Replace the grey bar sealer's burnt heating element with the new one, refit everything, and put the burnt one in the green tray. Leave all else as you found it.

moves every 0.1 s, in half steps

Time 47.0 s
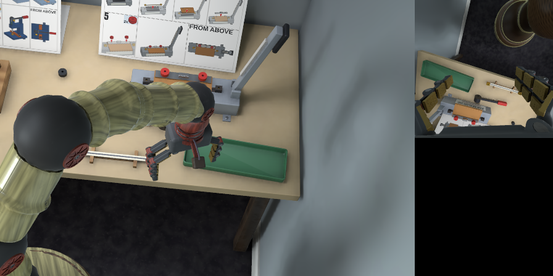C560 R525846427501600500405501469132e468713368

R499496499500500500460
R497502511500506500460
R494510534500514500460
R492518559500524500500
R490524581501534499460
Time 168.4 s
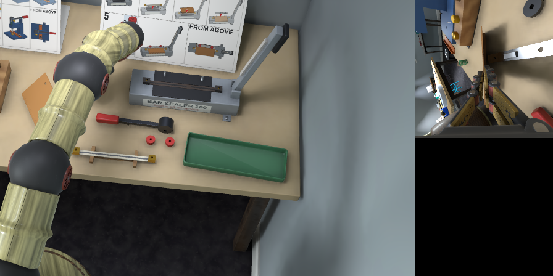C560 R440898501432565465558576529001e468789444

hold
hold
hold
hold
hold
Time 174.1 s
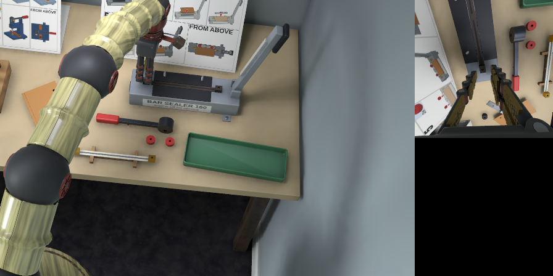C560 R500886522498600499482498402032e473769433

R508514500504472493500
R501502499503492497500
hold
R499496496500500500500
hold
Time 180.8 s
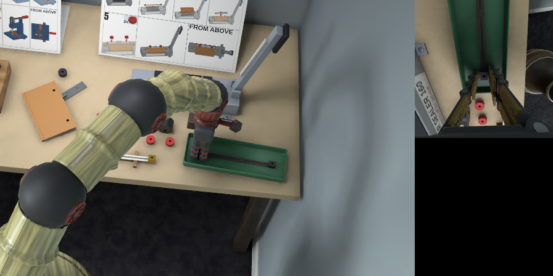C560 R541909474500600500486500401027e497766414

hold
hold
hold
hold
R497472497500508500500
R493444496500518500500
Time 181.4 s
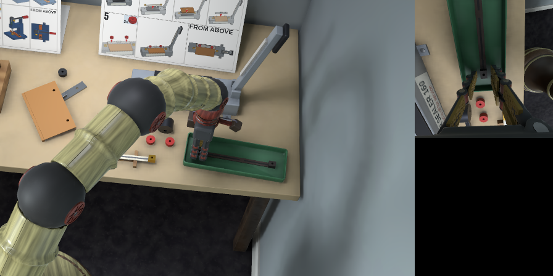C560 R541908474501600500484500401031e497765413

R476420496500540500500
R450416493500564500500
R428430493500578500500
R412450492499586501500
R408468493499590501500
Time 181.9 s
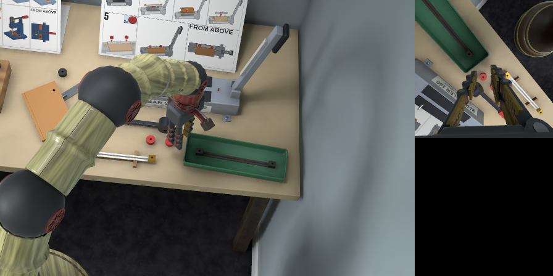C560 R524888473501600501425502434031e485749407

R408478493499592501500
R408488491500592503500
R411492490500592503500
R412498489500592503500
R412500492500590503500
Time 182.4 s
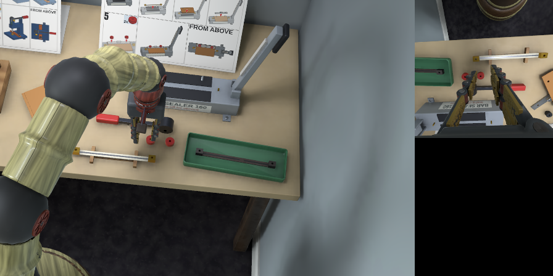C560 R499887471501600501401501515031e472741405

R412500492499590501500
R411502490499592501500
R409506492501592501500
R408508491501592501500
R404512489501590501500
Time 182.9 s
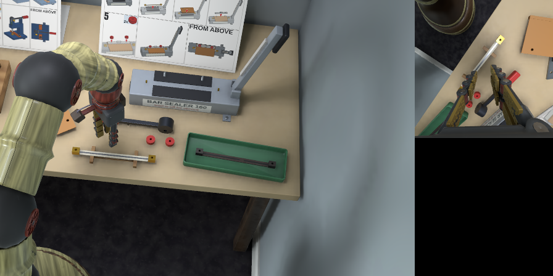C560 R475889470501600501447500585031e460739405

R402518491501586501500
R409528489500576503500
R425532493500564503500
R450536493500544503500
R476534496501526501500
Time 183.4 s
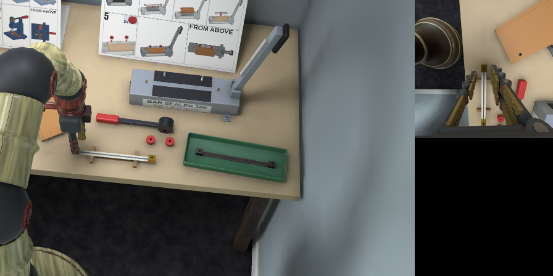C560 R456897468501600500500500600031e450742409

R492520497501514501500
hold
hold
hold
R501508499
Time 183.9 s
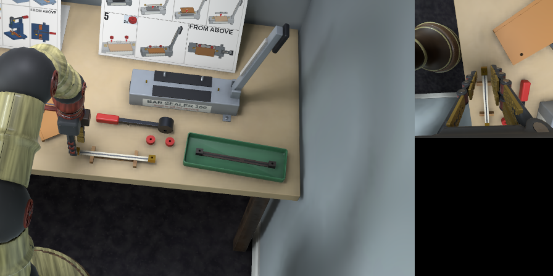C560 R455900468500600501506499600031e449744411

R503520500499498499500
R501522499
R500516500
R500510497
R500508497
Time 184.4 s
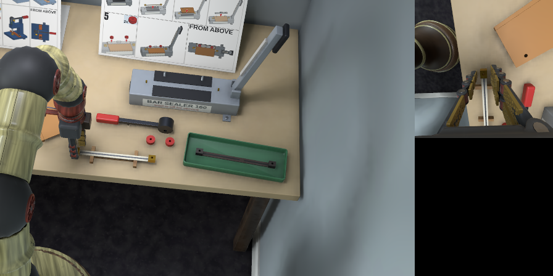C560 R455906468501600499505500600031e450748414

R500504497
R499502499
R499500499
hold
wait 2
R500496497500500500477
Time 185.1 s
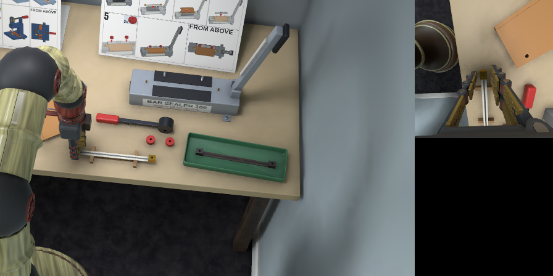C560 R455907468501600500505500600031e450749415

hold
hold
hold
hold
hold
hold
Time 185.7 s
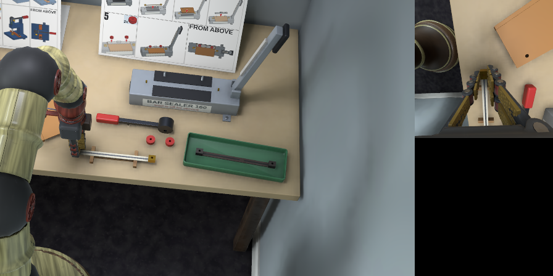C560 R455907468501600500505500600016e450749415

hold
hold
hold
hold
hold
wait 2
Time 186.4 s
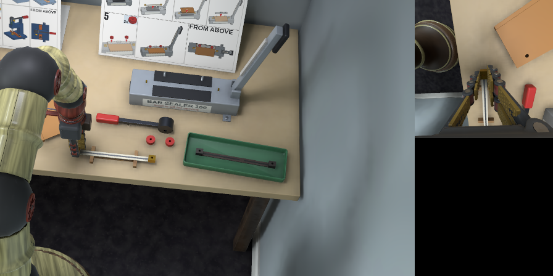C560 R455907468501600500505500600015e450749415

R499474499
R503448503
R514424517
R527416530
R543424551
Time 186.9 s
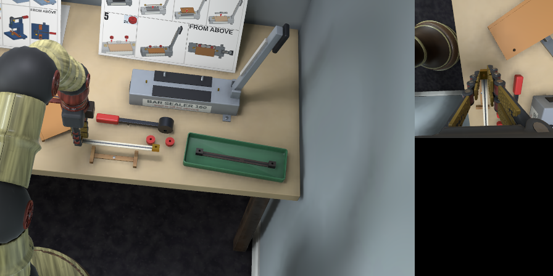C560 R458893472501600500505500600015e451741409

R554442565
R564462575
R567474577500500500500
R567484577
R567490577
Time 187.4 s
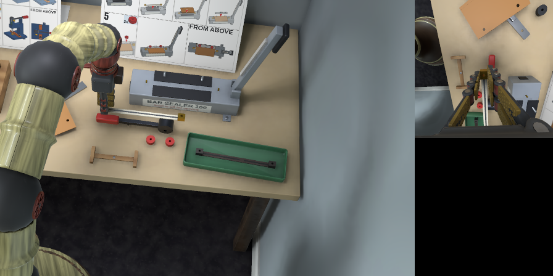C560 R476884492500600499505501600015e459745416

R567494577
R567498577
R565502576503500500500
R565506573
R555512563
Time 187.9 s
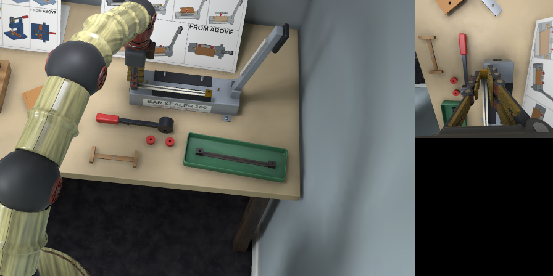C560 R494885514499600499505501600015e470761429

R544518549
R524520530
R509518511
R501510501
Re499524501
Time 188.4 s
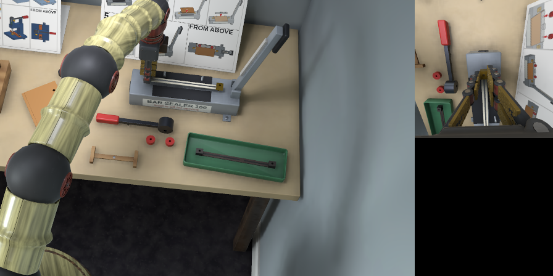C560 R501890522500600499505501600015e473771434

hold
hold
R499498499500500497500
R499502499
R497504497
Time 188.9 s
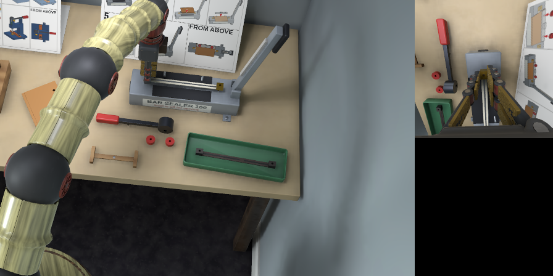C560 R501891522501600500505500600015e473772434

R499504496
R499504496
R500504497
R500502497
R500500497
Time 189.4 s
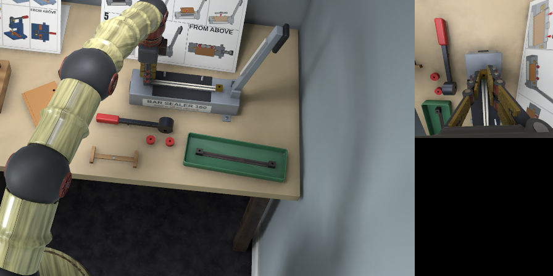C560 R501893522501600500505500600015e473773434

hold
hold
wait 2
R500500497
R500506497
R500506497
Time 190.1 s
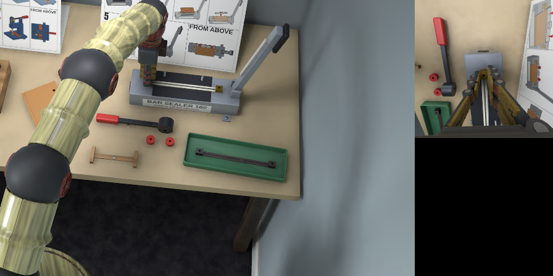C560 R501895522501600500505500600015e473774434

R500502497
hold
hold
R500498497499500499517
hold
R500498497500500500500
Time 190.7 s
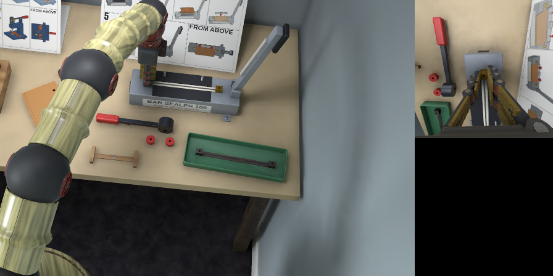C560 R501895522501600499505501600015e473774435

hold
hold
hold
hold
hold
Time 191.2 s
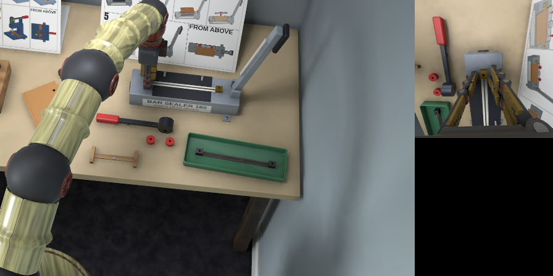C560 R501895522501600499505501600031e473774435

hold
hold
R496480496500502500540
R487464493500506500540
R463462486501512499540
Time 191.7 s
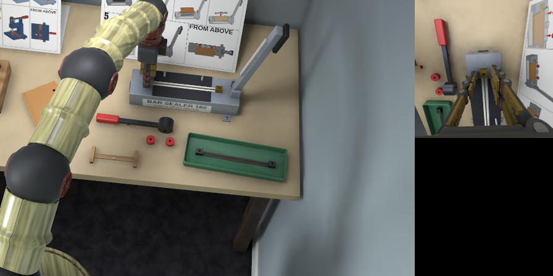C560 R500891522501600500507500600032e472771434

R435476475500520497540
R419488471501528496540
R414500471501534496540
R416506471503536497540
R424506472503534497540
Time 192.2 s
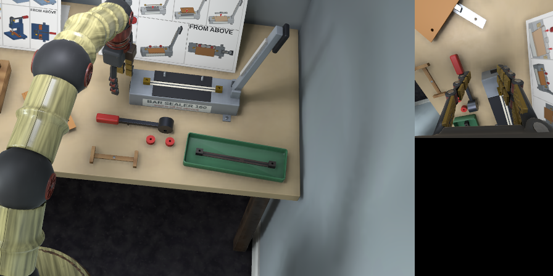C560 R480890515504600501534497594066e460761429

R428508473501534499540
R428508473501534499536
R428510473504534499500
R428510473504536499500
R428512473504536499500
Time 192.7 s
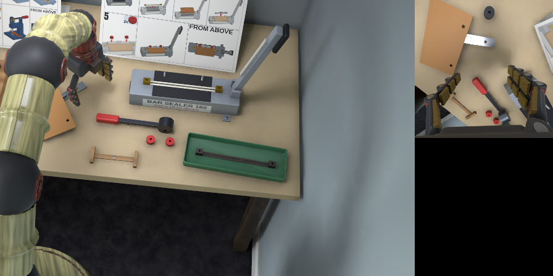C560 R462893509507600502560494580106e449757427

R426512475504534499500
R424516472503534497500
R421520472504534499500
R422526471504530499500
R431528473504526499500
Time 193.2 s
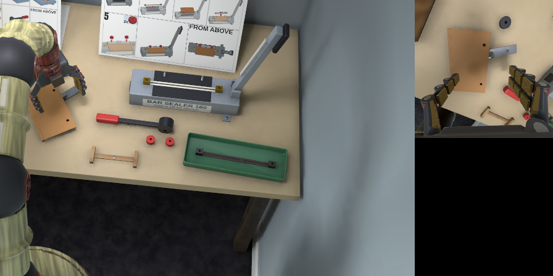C560 R439900502510599504584489554111e437757425

R453530482503518500500
R476530490501510501500
R491518494
R497504497500502500500
hold
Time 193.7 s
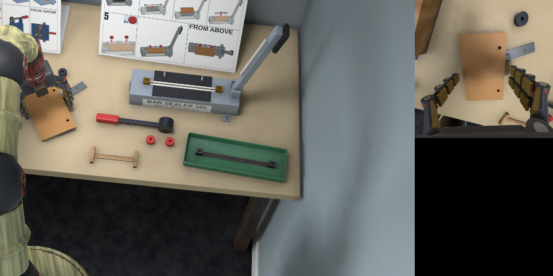C560 R432906500511599504588488545111e433760426

hold
hold
hold
R501496499
R503496500
hold
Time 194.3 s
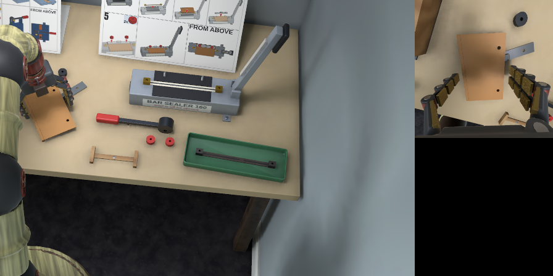C560 R432906500511599504589488545111e433760426

hold
hold
R501508496501500501500
R501518496503500503500
R501520496
R500510500
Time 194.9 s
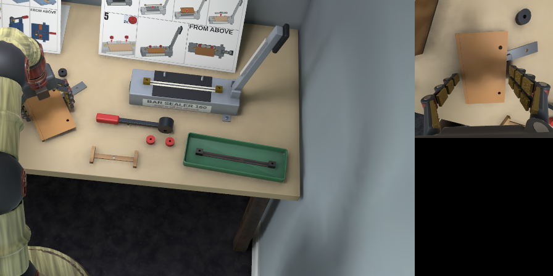C560 R432909499510599505589489545111e434762427

R499504499
hold
R500496497
hold
R501496499500500500489
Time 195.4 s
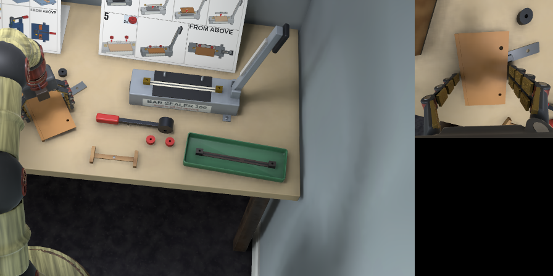C560 R432910500510599505589489545111e433763427

hold
hold
hold
hold
hold
hold
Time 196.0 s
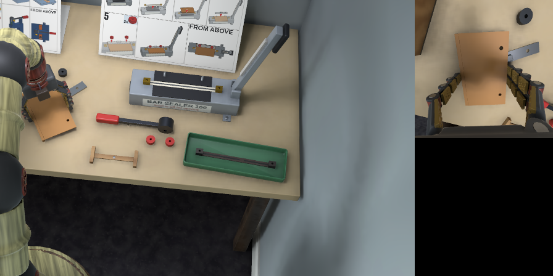C560 R432910500510599505589489545102e434763427

hold
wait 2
R500474497499498501500
R501446499499494501500
R510418501500488500500
R521404501499482501500
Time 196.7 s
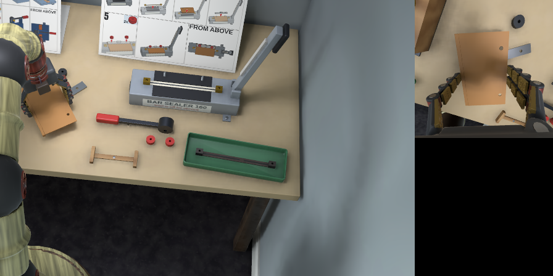C560 R433901500509599505586489549101e435756424

R540402505497478503500
R558410512496476501500
R576428514496474501500
R588444517496472501500
R598460518496470501500
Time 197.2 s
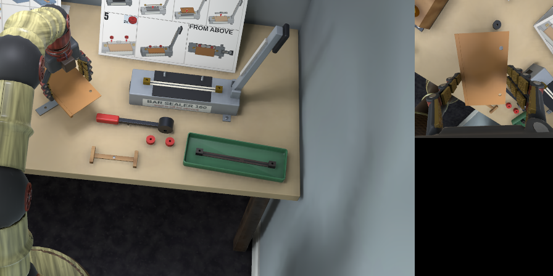C560 R450880503506600504572492569101e444745418

R603474518497470500500
R603488518497470500500
R602498517497468500500
R602504519499468501500
R602508517499468501500
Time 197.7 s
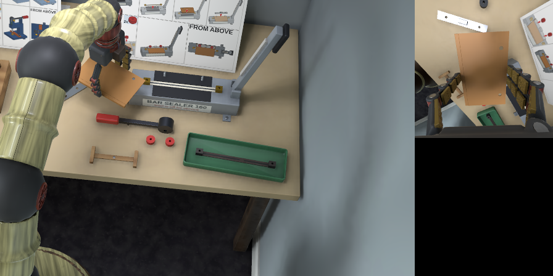C560 R476877508504600503551496586101e459750421

R602510517499470501500
R602512517500470500500
R602514517500472500500
R599516517500474500500
R599518517500474500500
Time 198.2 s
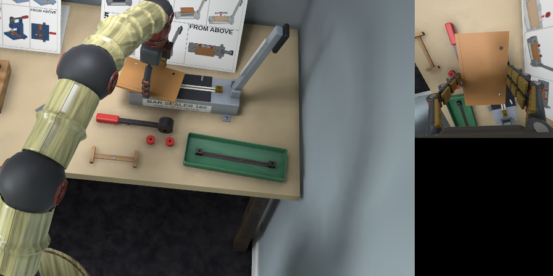C560 R504881513501600501525498597101e475761427

R596520517500476500500
R582524514501482501500
R564526510503486500500
R538524504501492499500
R516520501501496499500
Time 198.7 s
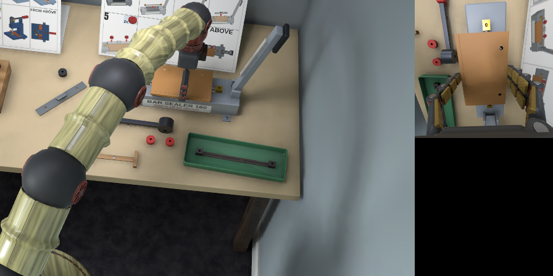C560 R527890518499600501507499600101e487776431

R504510499
hold
hold
Re499520501
hold
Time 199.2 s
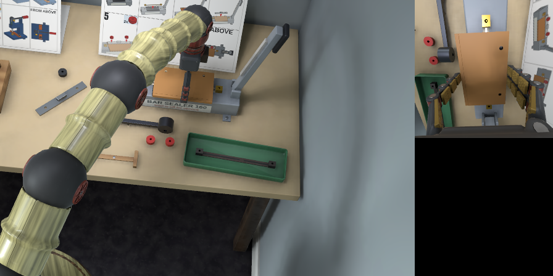C560 R528891518500600501506499600101e487778431

hold
hold
hold
R496494496
hold
hold
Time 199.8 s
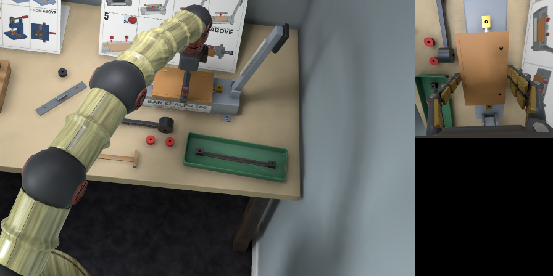C560 R528891518500600501506499600101e487777431

hold
R500500497500500497500
R499504499
R497508497499500499500
R499508496
R499506496
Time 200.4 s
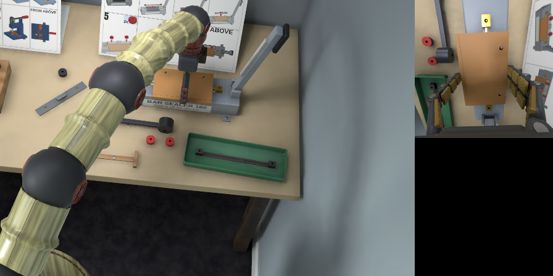C560 R528893518501600501506499600102e487779432

hold
hold
hold
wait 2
R499500496
R499506496
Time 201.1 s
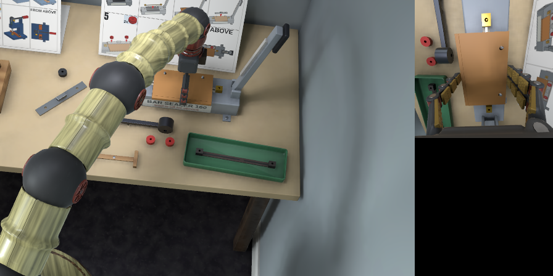C560 R528895518501600501506499600101e487779432

R499510496
R499510496
R499504496
R499502496
hold
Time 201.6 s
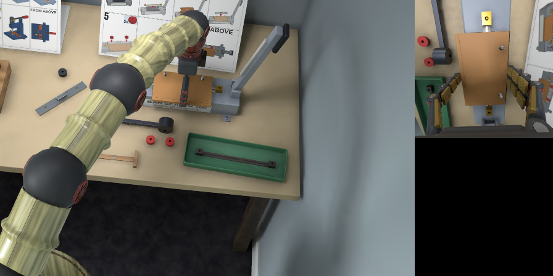C560 R528897518501600501506499600102e487781432

hold
R499502496499500499509
hold
hold
hold
R499498499
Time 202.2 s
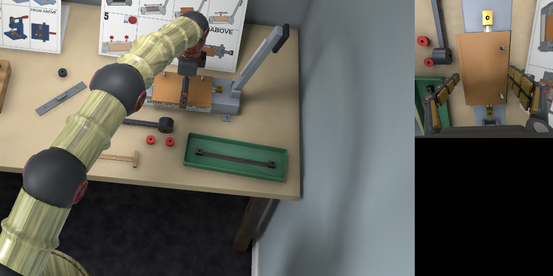C560 R528897518501600501506499600111e487781432

hold
hold
hold
hold
hold
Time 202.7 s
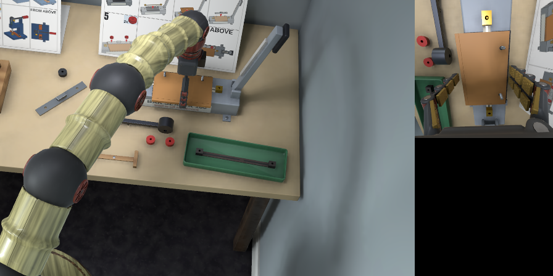C560 R528897518502600501506499600111e487781432

R494472497500498500460
R484446496500494500460
R458436495500488500460
R428448490500484500500
R407464492500480500460
